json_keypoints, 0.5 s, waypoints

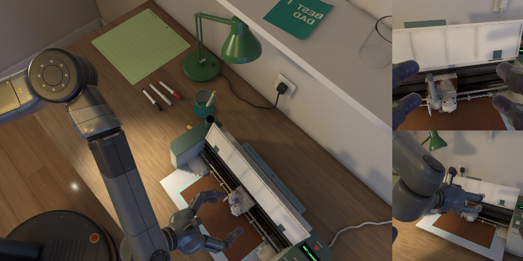R 589 -94 405, 40 89 -22, 92 -40 3, 151, tips 22 -87 176, 22 87 176, -22 87 176, -22 -87 176. L 754 172 242, 80 43 -42, 47 -88 -1, 89, tips 22 54 176, 22 -54 176, -22 -55 176, -22 54 176. Camera 656 2 1122, 0 44 -90, 100 5 3
{"right": {"points": [541.4, -200.5, 431.8, 510.7, -59.4, 402.0, 667.5, -128.2, 407.7], "thumb": [22.1, -87.4, 176.0], "index": [22.1, 87.2, 176.1], "middle": [-22.1, 87.2, 176.1], "ring": [-22.1, -87.2, 176.1]}, "left": {"points": [658.2, 119.6, 292.3, 779.9, 123.4, 241.6, 728.4, 219.8, 243.0], "thumb": [22.1, 54.2, 175.8], "index": [22.1, -54.4, 176.0], "middle": [-22.1, -54.5, 176.1], "ring": [-22.1, 54.4, 176.1]}}

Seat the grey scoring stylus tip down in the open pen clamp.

{"right": {"points": [540.9, -200.5, 432.1, 510.4, -59.4, 402.1, 667.1, -128.2, 407.9]}, "left": {"points": [656.8, 100.3, 355.8, 768.4, 91.0, 285.9, 723.0, 191.3, 286.7], "thumb": [22.1, 54.3, 175.8], "index": [22.1, -54.6, 176.0], "middle": [-22.1, -54.7, 176.1], "ring": [-22.1, 54.6, 176.6]}}
